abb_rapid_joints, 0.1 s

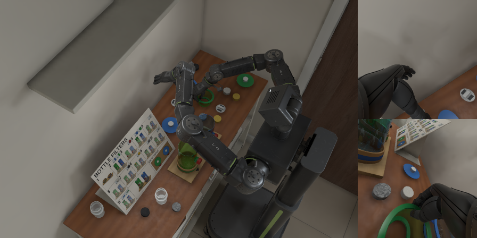R joints 72 59 -89 98 89 -41 -18, 532 -214 58, 0 0 -100, 61 79 0, 1, tips 12 31 105, 20 44 106, 5 44 105, -8 34 55, -18 33 50. L joints 104 -2 -96 59 70 -78 70, 635 -75 275, 0 0 -100, -99 -10 0, 81, tips 13 19 99, 18 -98 99, 3 -98 101, -11 -98 98, -23 -94 81. Torso joints 706. Base. Camera 21 826 1704, 28 -45 -85, -85 -53 0
T_ROB_R: MoveAbsJ [71.9,58.7,-89.3,97.7,89.4,-40.6,-18.0], vmax, fine, tool0;
T_ROB_R: g_MoveTo 0.6;
T_ROB_R: Set_thumb [12.3,30.9,104.9];
T_ROB_R: Set_index [20.3,44.2,105.9];
T_ROB_R: Set_middle [5.2,44.0,104.9];
T_ROB_R: Set_ring [-8.1,33.6,54.9];
T_ROB_R: Set_little [-18.2,32.8,49.5];
T_ROB_L: MoveAbsJ [103.9,-2.3,-95.9,59.1,70.5,-77.7,70.1], vmax, fine, tool0;
T_ROB_L: g_MoveTo 80.6;
T_ROB_L: Set_thumb [12.7,19.0,98.9];
T_ROB_L: Set_index [17.9,-97.6,99.4];
T_ROB_L: Set_middle [3.1,-98.4,100.5];
T_ROB_L: Set_ring [-10.8,-98.2,97.7];
T_ROB_L: Set_little [-23.2,-93.8,81.5];
Set_torso [706.4];
Set_base [0.0,0.0,0.0];

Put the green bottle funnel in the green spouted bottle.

T_ROB_R: MoveAbsJ [74.4,59.9,-87.9,99.7,90.3,-44.0,-16.8], vmax, fine, tool0;
T_ROB_R: g_MoveTo 0.0;
T_ROB_R: Set_thumb [15.3,48.9,96.9];
T_ROB_R: Set_index [17.9,35.7,102.3];
T_ROB_R: Set_middle [4.2,37.0,100.9];
T_ROB_R: Set_ring [-8.1,33.4,52.1];
T_ROB_R: Set_little [-17.1,32.7,47.7];
T_ROB_L: MoveAbsJ [104.0,-2.3,-95.9,59.1,70.5,-77.7,70.1], vmax, fine, tool0;
T_ROB_L: Set_thumb [12.6,19.0,99.1];
T_ROB_L: Set_index [17.9,-98.4,98.7];
T_ROB_L: Set_middle [3.2,-98.1,100.6];
T_ROB_L: Set_ring [-10.7,-97.5,98.1];
T_ROB_L: Set_little [-23.3,-95.8,79.7];
Set_base [-0.1,0.0,0.0];
